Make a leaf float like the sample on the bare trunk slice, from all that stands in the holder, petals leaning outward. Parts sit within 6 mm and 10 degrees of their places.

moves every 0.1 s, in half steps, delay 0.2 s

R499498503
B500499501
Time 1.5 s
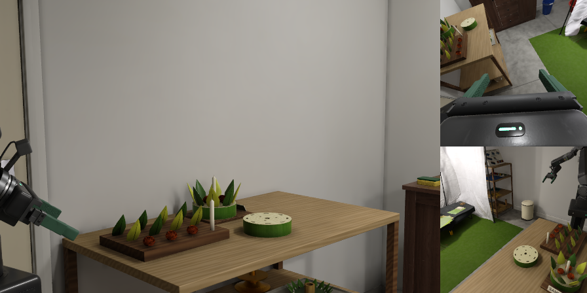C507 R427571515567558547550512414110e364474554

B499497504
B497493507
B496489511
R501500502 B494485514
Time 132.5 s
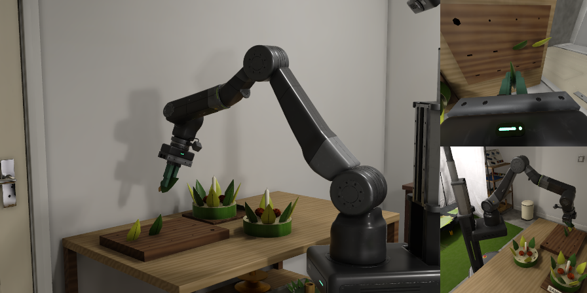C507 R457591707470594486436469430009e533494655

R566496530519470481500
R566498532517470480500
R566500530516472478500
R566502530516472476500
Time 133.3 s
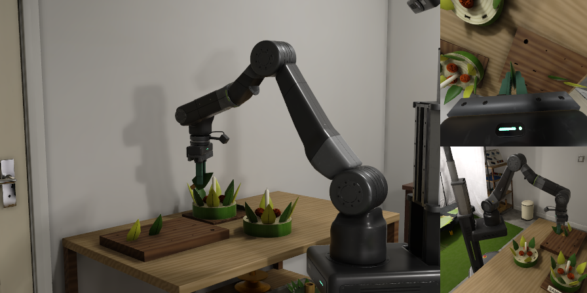C507 R485592720502600504469504405009e538490655

R561506527506472473500
R558506524506472473500
R555506522504472472500
R553506523502472472500
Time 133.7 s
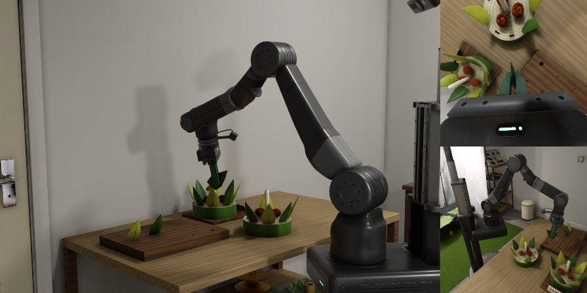C507 R498593726519598511491513401009e538491657

R549508522502472472500
R548508520499474471500
R546510519499474471500
R541510518497474471500
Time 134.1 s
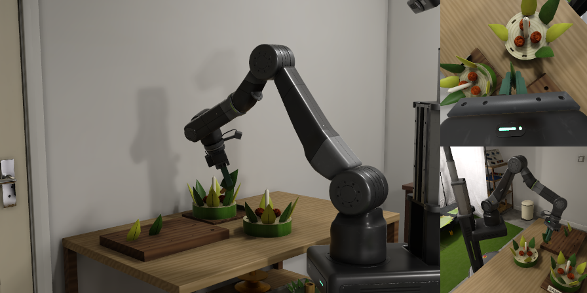C507 R509595731536592518515513402009e537493659

R538508515495474472500
R534510515495474470500
R531510513495474470500
R528510510493476471500
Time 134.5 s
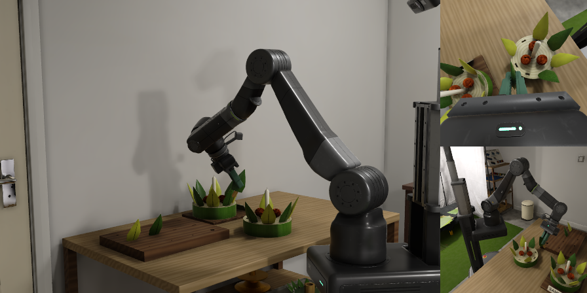C507 R517597735551583523536504407009e535496662

R526510509493476471500
R522512510493476471500
R519512509491476471500
R516512505491476471500
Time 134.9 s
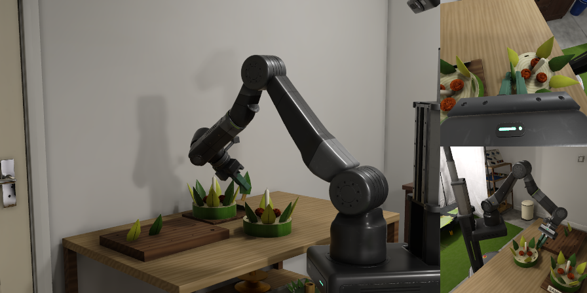C507 R523600738563572529552489415009e532500665

R514512504491476471500
R509514503492478475500
R507518502493482479500
R504522501496488487500
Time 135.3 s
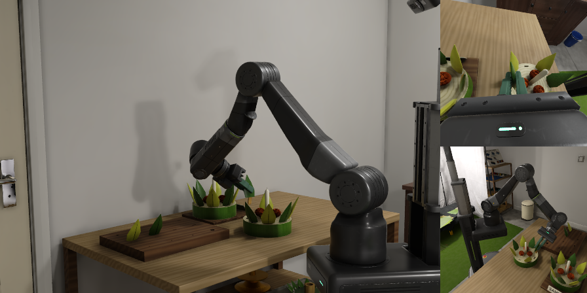C507 R526603739571560537562471427009e528505667

R504524499498494492500
R504520499
R502512499
R502506499
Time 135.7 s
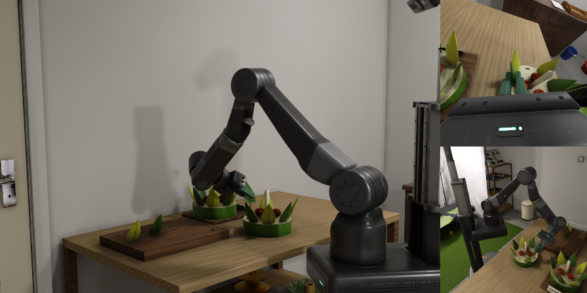C507 R526608740574554540564463433009e525509669

hold
hold
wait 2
R504498501
R505502503
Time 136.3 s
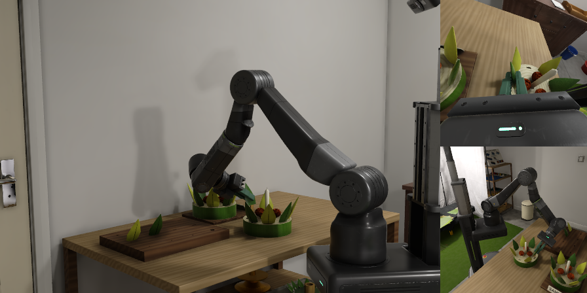C507 R526609740574554540564463433009e524510670

R505506503
R504508501
R504506501
R502506499
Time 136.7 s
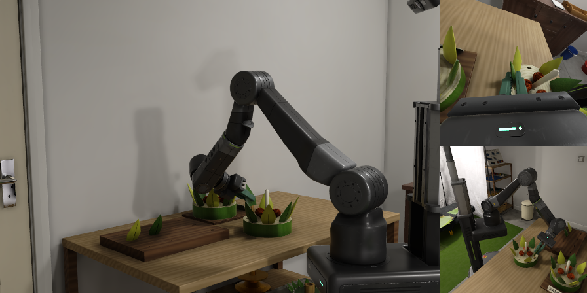C507 R527610740574554540564463433009e524511671

R502506499
R501506497
R501508497
R501508497
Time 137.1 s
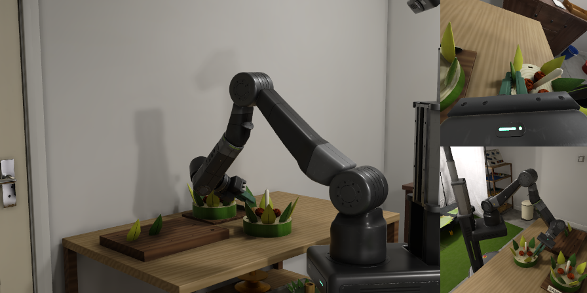C507 R527612741574554540564463433009e523512671

R502508499
R504508499
R504510499
R501510497
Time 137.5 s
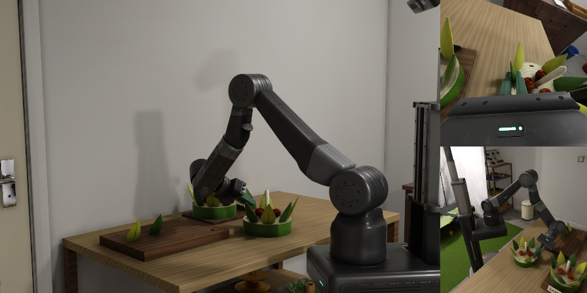C507 R527614741574554540564463433009e523513672

R501508497
R501508497
R502508499
R502508499
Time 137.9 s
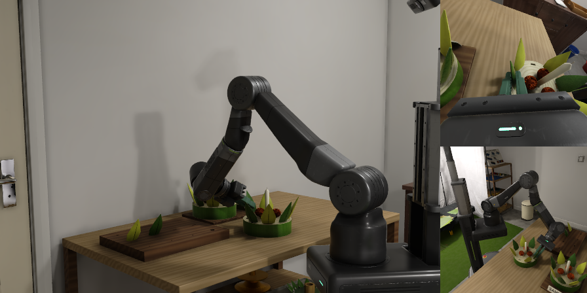C507 R527616740574554540564463433009e522514672

hold
R501500497498500501500
hold
R502500499
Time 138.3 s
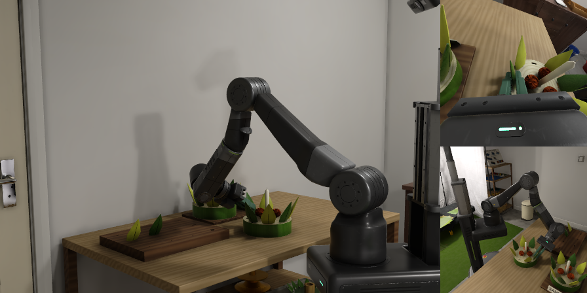C507 R527618741574554540564463433009e521516673

R502500499500500500512
hold
hold
hold
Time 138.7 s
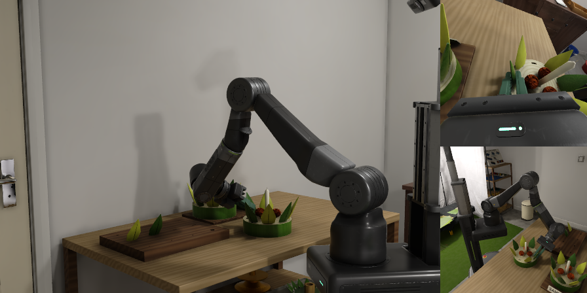C507 R527618741574554540564462433009e521516673

hold
hold
R501496497
R496494495
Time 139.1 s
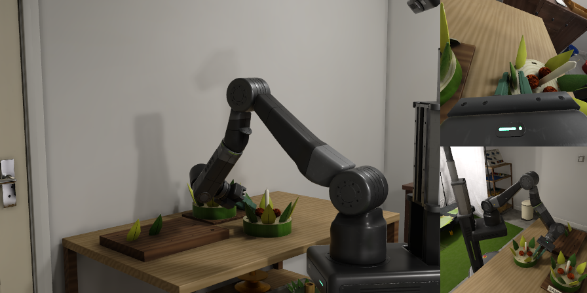C507 R527618741574554540564462433021e521516673

R489488491
R481482487501500502500
R476478484
R473476481499502504500
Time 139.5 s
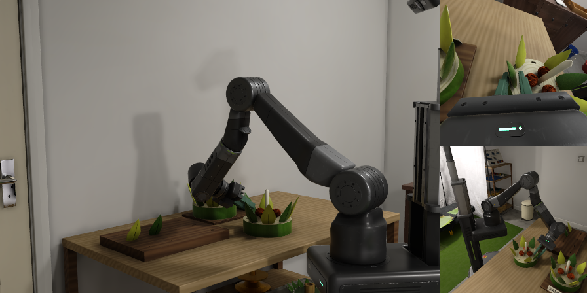C507 R525617740574555540564462433021e521515672

R474476483497502509500
R481478485494502514500
R485480486493502517500
R485482486491502519500
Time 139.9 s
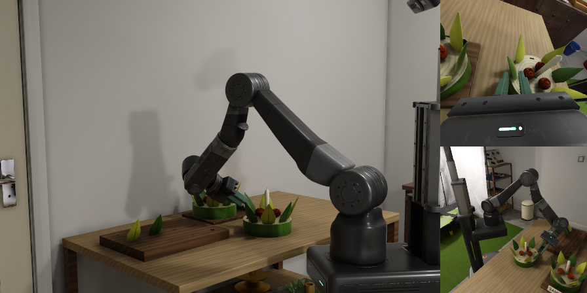C507 R519612736571559538565465433021e520512668

R483482485493502523500
R479480479491502526500
R473478475489500526500
R466476471488498529500
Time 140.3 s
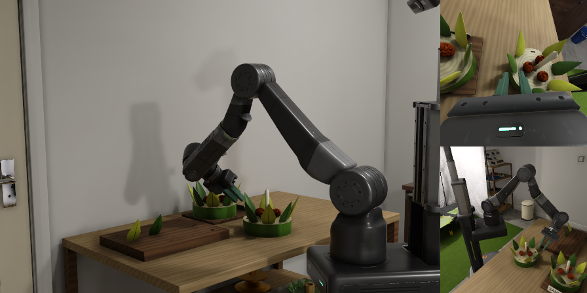C507 R515608733562571534569472434021e524506665

R460474464489496533500
R453472458488496535500
R450472455488494535500
R445474450488494535500
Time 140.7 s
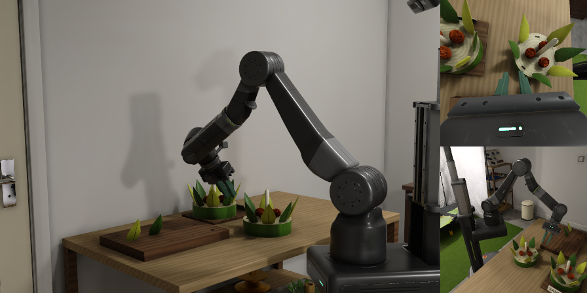C507 R507603727543586529576483437021e530497659

R438474444489492537500
R433474441487492538500
R433474439486490536497
R430476436486490536497
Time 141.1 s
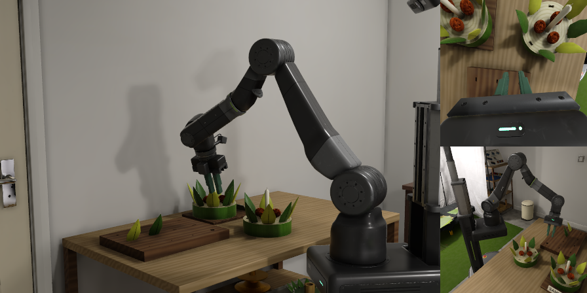C507 R494598716517596522582499442021e536489651

R427480433486492536500
R423484430487492538500
R423488428487492538497
R422492424484492536500
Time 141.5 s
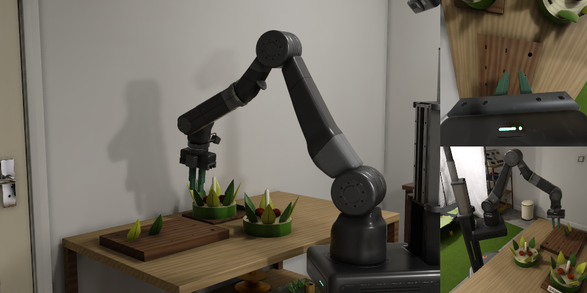C507 R478594703490599513583516447018e541485644

R420500425484494534500
R418512427482498535500
R422526432482504535500
R432542444482508531500
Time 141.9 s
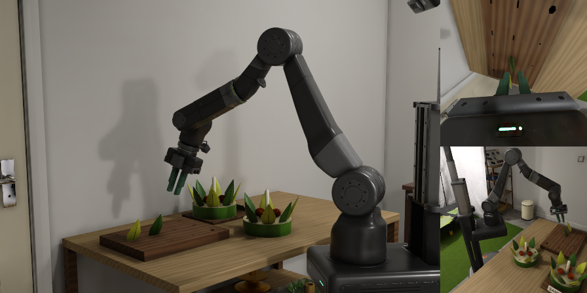C507 R460593687464593502579532448018e541483640

R442552455483510526500
R457554470487512519500
R472548484491510511500
R485532492494506506500
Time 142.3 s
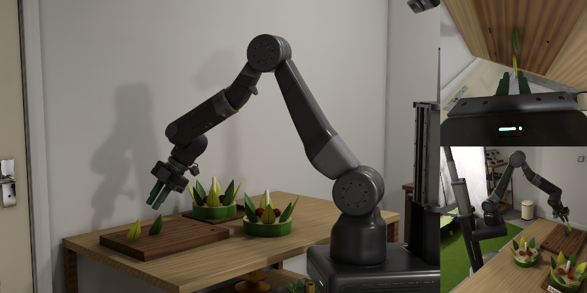C507 R445602676444583494568541439018e534487640

R493516498
R499506498
hold
hold
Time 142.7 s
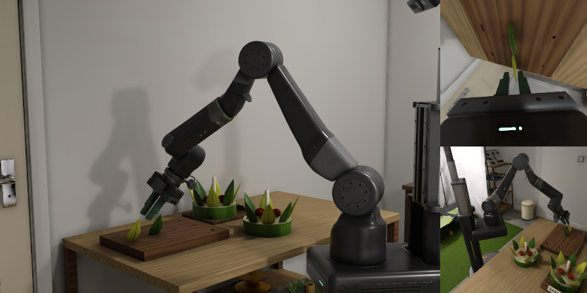C507 R442608675441581494564541435018e529492642

R495506497
R489518497
R478534496500502500500
R470544497
R467546496
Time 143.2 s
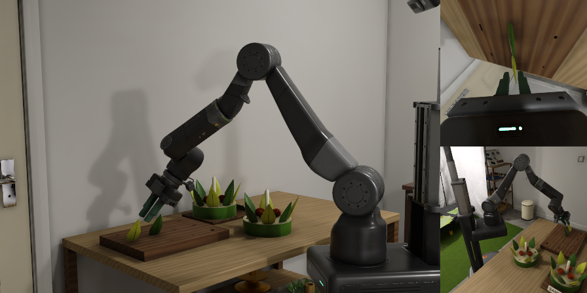C507 R440611675441581493564541435018e527493643

R474540496
R484526497
R491512497
hold
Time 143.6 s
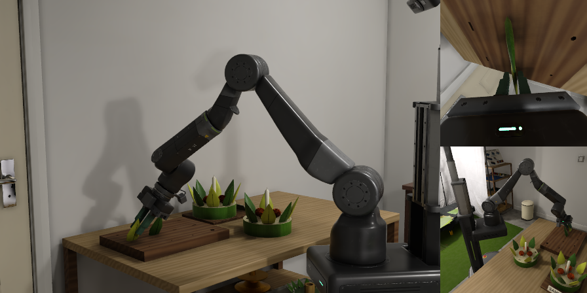C507 R434620675441581494563541434018e518501644

hold
R502498499500500500491
hold
hold
hold
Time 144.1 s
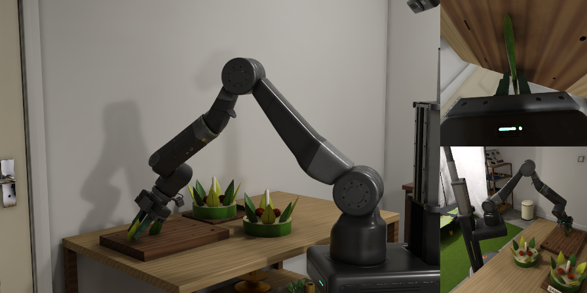C507 R432622674441581494563541434018e517502645

hold
hold
R504498499501500502497
hold
hold
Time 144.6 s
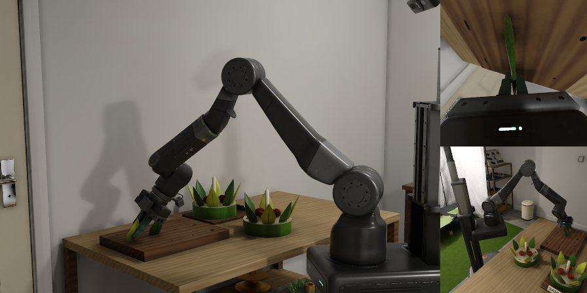C507 R432622674441581494563541434010e517502645

hold
R501492497
R501480497
R501460497
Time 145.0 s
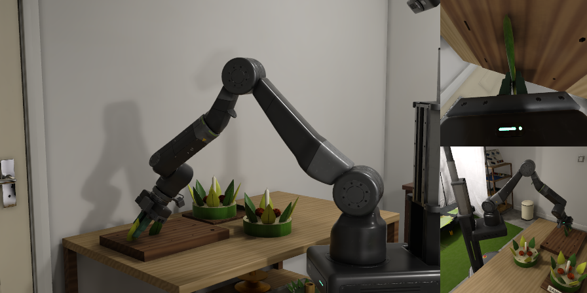C507 R432622674441580494563542434009e517502645

R502440499500502500500
R504422501496510499500
R509414503493518498500
R520410510491526497500
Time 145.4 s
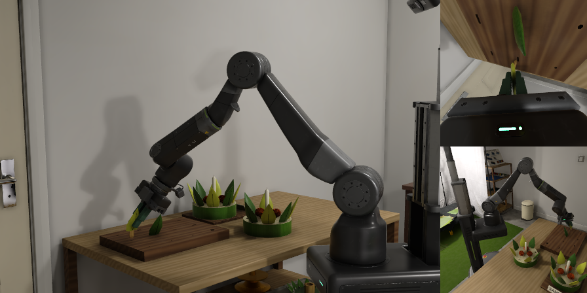C507 R432612675441580495562541433009e521498643

R528410516488532495500
R536416522487536498500
R544424526489536497500
R549434531490538495500
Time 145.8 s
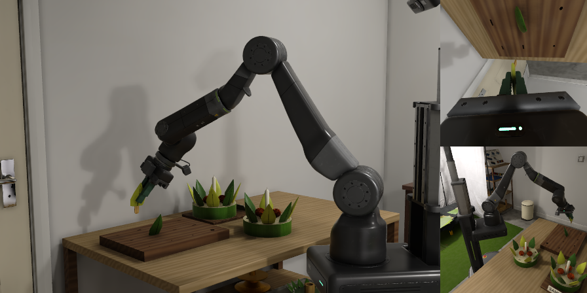C507 R437594677442582500548534419009e531489638

R553442534490538495500
R558450536491538497500
R560454538491538499500
R562458537493538498500
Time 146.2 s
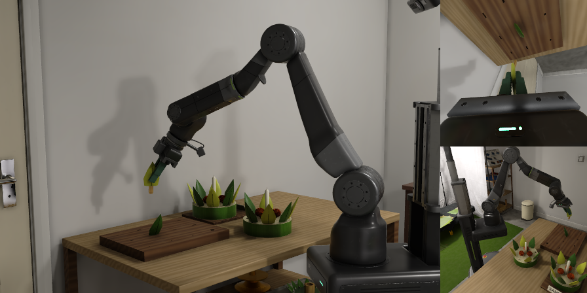C507 R447580684446584509524526406009e543481635

R563464539492538496500
R562470537492540496500
R563474539495540497500
R564480538497538497500
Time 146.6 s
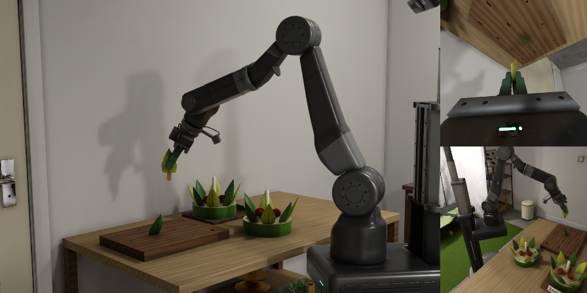C507 R461572693452585519497520402009e553477633

R564482538495538497500
R562488537495540497500
R562492537497540499500
R562496537499538498500
